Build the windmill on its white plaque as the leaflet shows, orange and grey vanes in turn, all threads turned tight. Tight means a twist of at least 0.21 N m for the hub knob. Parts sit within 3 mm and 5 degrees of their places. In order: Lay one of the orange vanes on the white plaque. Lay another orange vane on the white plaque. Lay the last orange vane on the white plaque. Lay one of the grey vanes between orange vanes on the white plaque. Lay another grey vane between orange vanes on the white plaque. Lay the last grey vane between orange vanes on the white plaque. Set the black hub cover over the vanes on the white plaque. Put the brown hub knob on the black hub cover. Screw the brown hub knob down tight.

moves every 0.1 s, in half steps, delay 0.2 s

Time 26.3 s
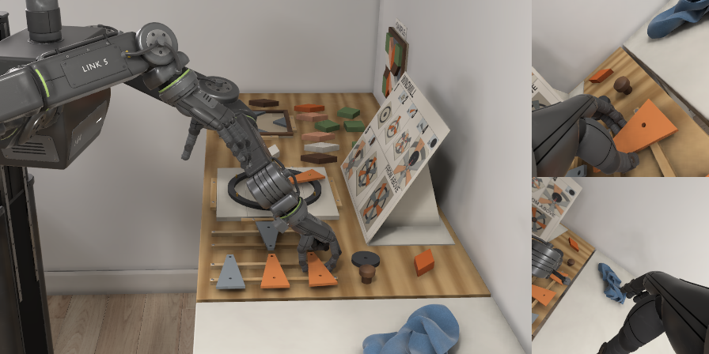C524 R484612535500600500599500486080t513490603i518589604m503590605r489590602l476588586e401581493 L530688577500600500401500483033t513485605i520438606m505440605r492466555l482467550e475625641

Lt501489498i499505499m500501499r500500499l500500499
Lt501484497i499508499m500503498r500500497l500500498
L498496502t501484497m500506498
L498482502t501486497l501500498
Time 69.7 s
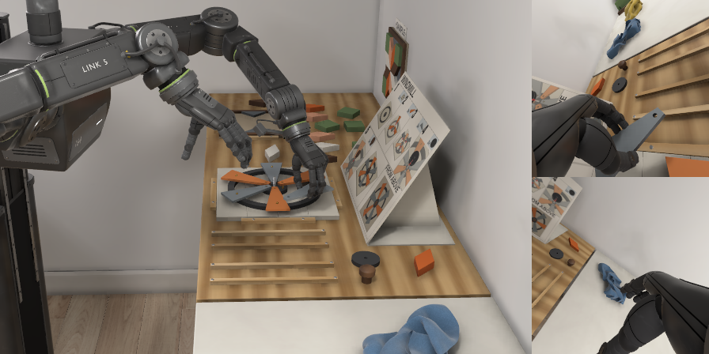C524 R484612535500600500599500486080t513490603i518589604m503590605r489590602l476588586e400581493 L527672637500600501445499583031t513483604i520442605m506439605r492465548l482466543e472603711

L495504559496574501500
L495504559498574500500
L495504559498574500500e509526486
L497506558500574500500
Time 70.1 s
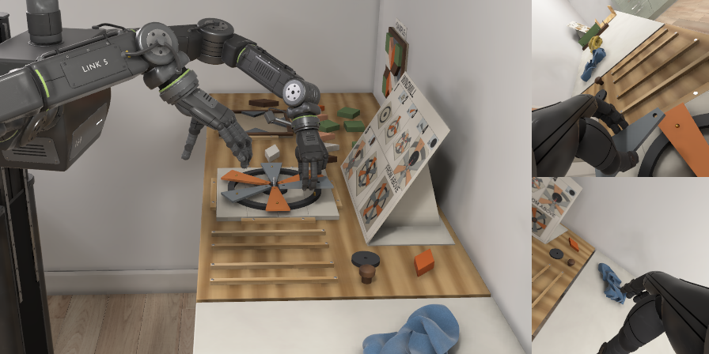C524 R484612535500600500599500486080t513490603i518589604m503590605r489590602l476588586e400581493 L526673646500600500481500598031t513483604i520442605m506439605r491465547l482465542e469609714

L496510556500572500500
L495518552500564500500
L496528544500556500500
L496534530502538500500
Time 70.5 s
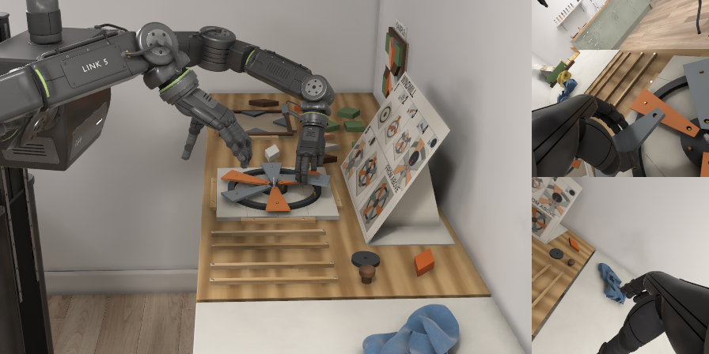C524 R484612535500600500599500486080t513490603i518589604m503590605r489590602l476588586e400581493 L526675657500600499529501596031t513483604i520442605m506439605r491465547l482465542e471614711

L497534515
L497524507
hold
hold
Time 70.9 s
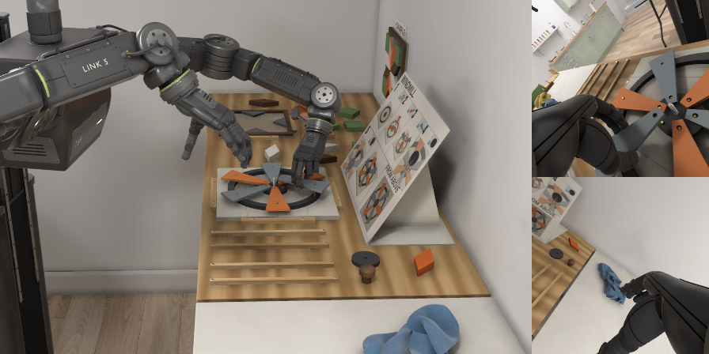C524 R484612535500600500599500486080t513490603i518589604m503590605r489590602l476588586e400581493 L526680661500600499545501590031t513483604i520442605m506439605r491465547l482465542e473617707

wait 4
L498498498
hold
hold
hold
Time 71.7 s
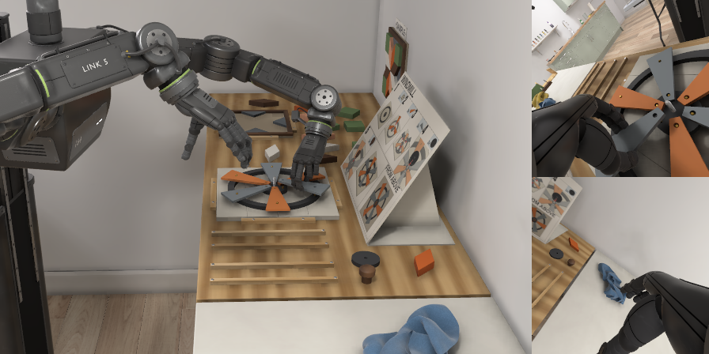C524 R484612535500600500599500486080t513490603i518589604m503590605r489590602l476588586e400581493 L526681661500600500544500590031t513483604i520442605m506439605r491465547l482465542e473618707

L498500500
L498502500498502500500
L498506498496502501500
L498510498
L498512500
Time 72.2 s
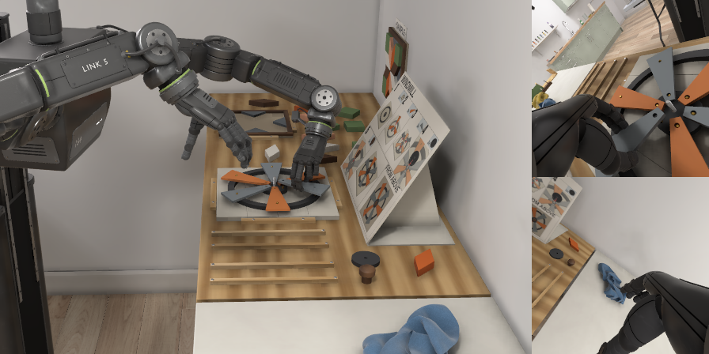C524 R484612535500600500599500486080t513490603i518589604m503590605r489590602l476588586e400581493 L526681660500600499545501589031t513483604i520442605m506439605r491465547l482465542e473618707

L498512500
L496510501
L498510498
L498508500
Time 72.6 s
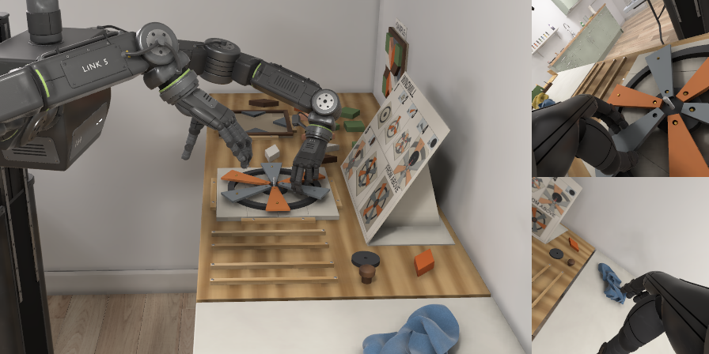C524 R484612535500600500599500486080t513490603i518589604m503590605r489590602l476588586e400581493 L526683660500600498545502589031t513483604i520442605m506439605r491465547l482465542e473619706

hold
hold
L498500500
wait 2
Lt500493499i499503499m500503499
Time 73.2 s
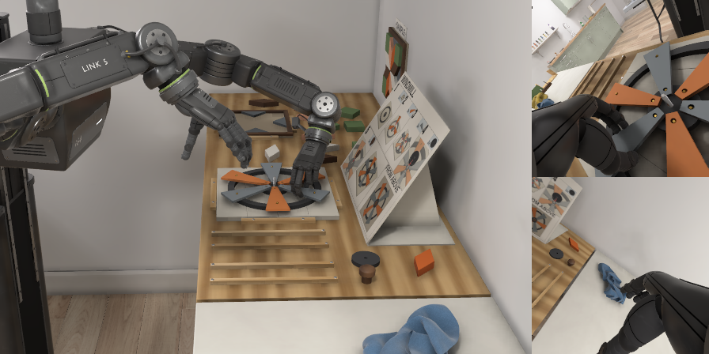C524 R484612535500600500599500486080t513490603i518589604m503590605r489590602l476588586e400581493 L526685660500600498545502589033t513484604i520440606m506438606r491465547l482465542e473620706

Lt500499500i500500501m500500501
Lt500501500i500499500m500499500
Lt500502500i500498500m500498500
Lt500502500i500498499m500498499
Lt500503500i500497500m500497500
Lt500507500i500490500m500493500r500500502l500501503
Lt500505500i500491500r500501503
Lr500501507l500502505
Lr500501505l500501503
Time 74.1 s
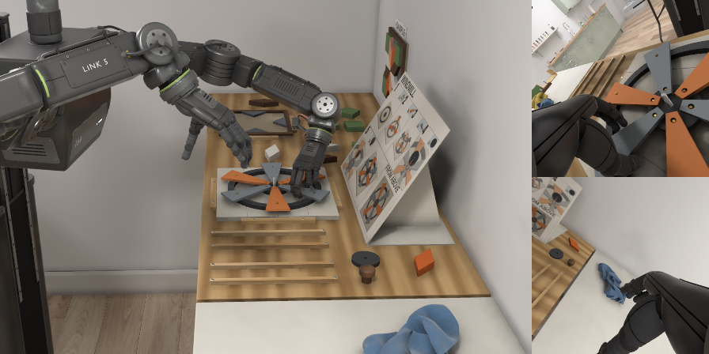C524 R484612535500600500599500486080t513490603i518589604m503590605r489590602l476588586e400581493 L526685660500600498545502589046t513490604i520432606m506431605r491465549l482466544e473620706

hold
Lr500500502l501500501
Ll501500501
Ll501500501
L498490500r500500501l500500501
L498474500l500500502e504482501
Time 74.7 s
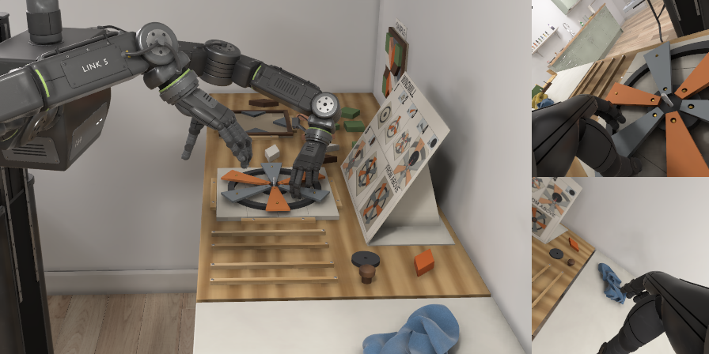C524 R484612535500600500599500486080t513490603i518589604m503590605r489590602l476588586e400581493 L526685660500600498545502589049t513491604i520430605m506430605r491466555l482467548e473620706

L498450500e502468508
L496424501e503452512
L496410501e497444515
L496410501500502500500e498448511
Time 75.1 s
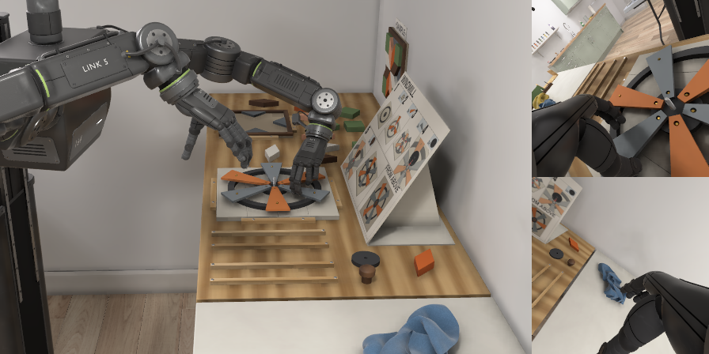C524 R484612535500600500599500486080t513490603i518589604m503590605r489590602l476588586e400581493 L526679660500600498545502589049t513491604i520430605m506430605r491466555l482467550e473615707

L496424501e503456503
L498442500e498464502
L498464500e502478498
L498482500e502490498
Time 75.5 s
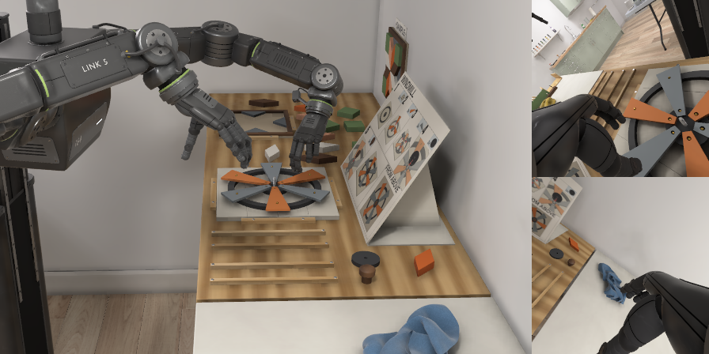C524 R484612535500600500599500486080t513490603i518589604m503590605r489590602l476588586e400581493 L525665660500600498546501589049t513491604i520430605m506430605r491466555l482467550e473607709

Le502498498
hold
hold
B501503502
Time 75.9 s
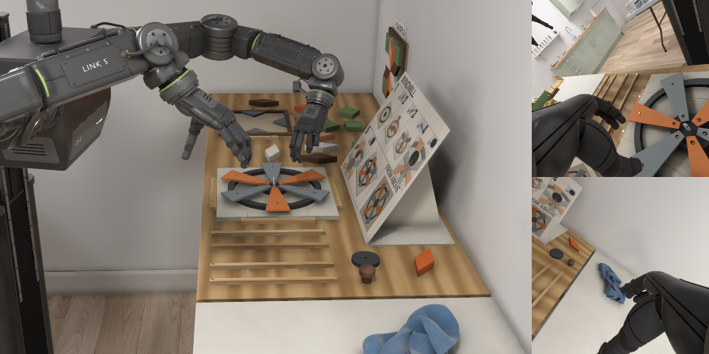C524 R484612535500600500599500486080t513490603i518589604m503590605r489590602l476588586e400581493 L525662660500600498546502589049t513491604i520430605m506430605r491466555l482467550e473605709

B503513508
B505528517
B507541525
B508550531
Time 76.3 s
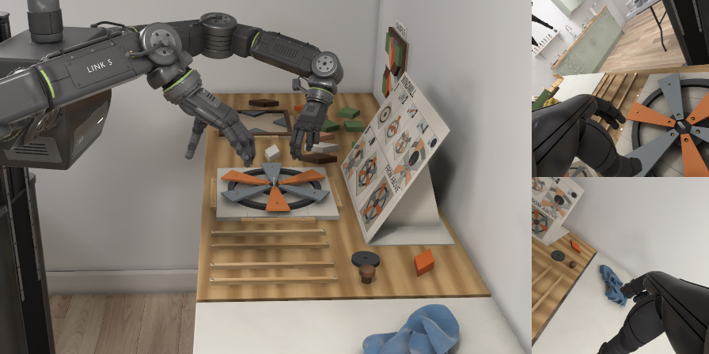C524 R487613541500600501599500488080t513490603i518589604m503590605r489590602l476588586e406581499 L526661668500600499544501590049t513491604i520430605m506430605r491466555l482467550e472605717

B509556535
B509559536
B509556534
B508549531
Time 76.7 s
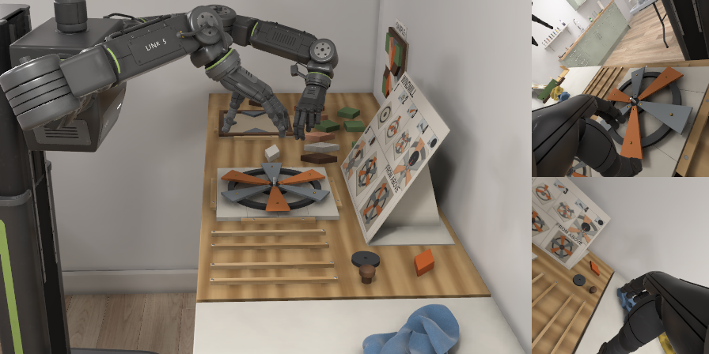C524 R502612578500600500600500499080t513490603i518589604m503590605r489590602l476588586e424581525 L527662707500600498534502594049t513491604i520430605m506430605r491466555l482467550e468605749

B507539525
B505527517
B502513508
hold
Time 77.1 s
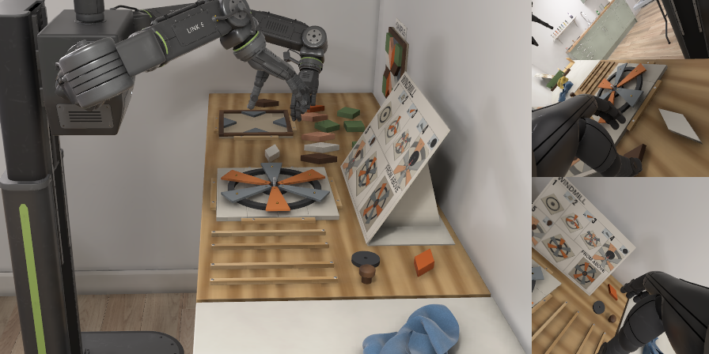C524 R510612605500600499600500506080t513490603i518589604m503590605r489590602l476588586e437581545 L526662736500600498527502596049t513491604i520430605m506430605r491466555l482467550e464605772

hold
hold
hold
hold
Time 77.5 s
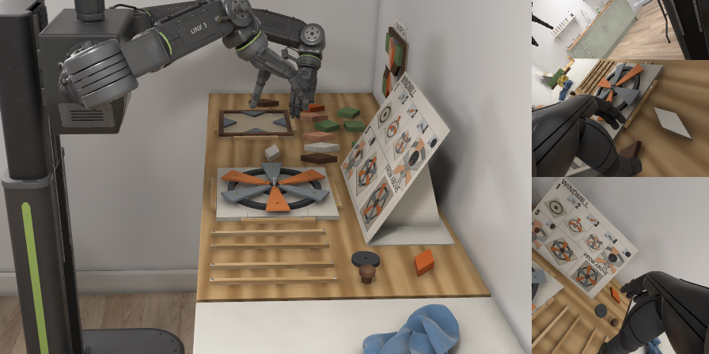C524 R510612604500600500600500507080t513490603i518589604m503590605r489590602l476588586e437581546 L525661735500600499527501596049t513491604i520430605m506430605r491466555l482467550e463605773

hold
hold
hold
hold
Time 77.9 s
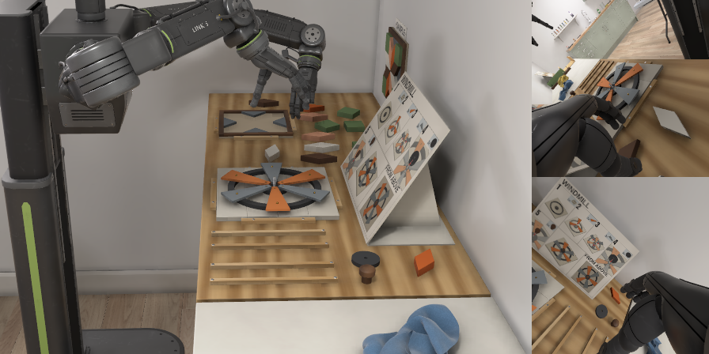C524 R510612605500600500600500507080t513490603i518589604m503590605r489590602l476588586e437581546 L525662736500600498527502596049t513491604i520430605m506430605r491466555l482467550e463605773

hold
hold
hold
Ri501500500r500487501l500496502
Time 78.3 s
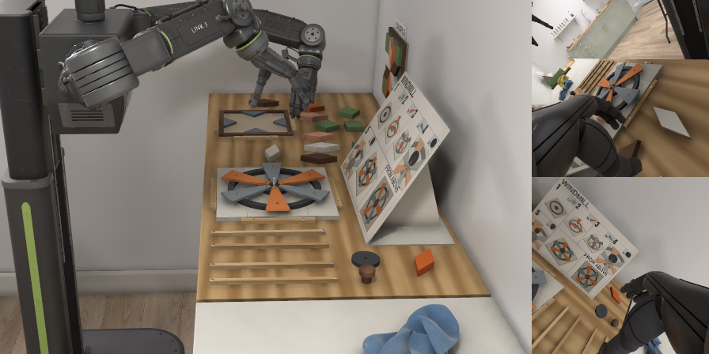C524 R510612605500600500600500507080t513490603i518589604m503590605r489590602l476588586e437581546 L525662736500600498527502596049t513491604i520430605m506430605r491466555l482467550e463605773

Ri502500500m501500500r500463494l502476506
Rm502500500r502447471l505451493
Rr502458456l506450470
Rr502482463l504470460
Rr501496482
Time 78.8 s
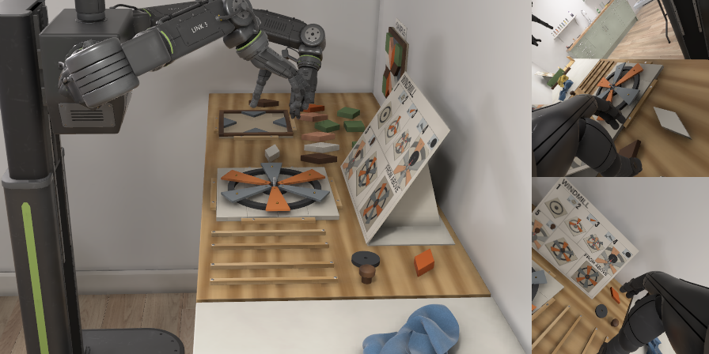C524 R510612605500600500600500507080t513490603i520589604m505590605r490543587l479550588e437581546 L525662736500600498527502596049t513491604i520430605m506430605r491466555l482467550e463605773

Rl500500490
R498500500t500501500i500496501m500498500r500499496l500500496
R505510497500502500500t500505501i500492501m500495500
R519526494500504500500
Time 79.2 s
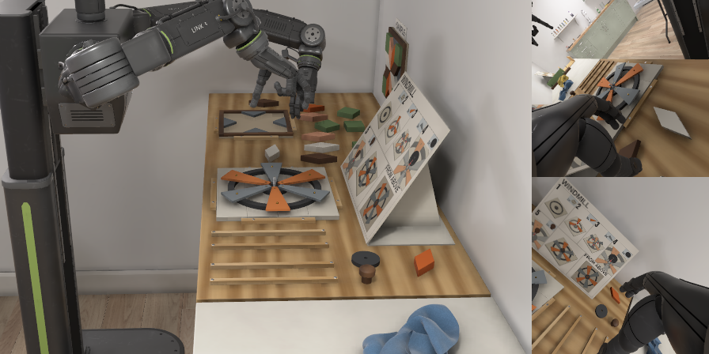C524 R510612605500600500600500507080t513489603i520589604m505590605r492533559l482532552e437581546 L525662736500600498527502596049t513491604i520430605m506430605r491466555l482467550e463605773

R538550487500508500500t500506501m500495500
R555574481500512500500m500499500
R569590476500516500500t500515502i500494501m500494500r500501498l501501499e543524509
R574600475500518498500t500501500i500499500m500499500r500501500l501500500e552532513
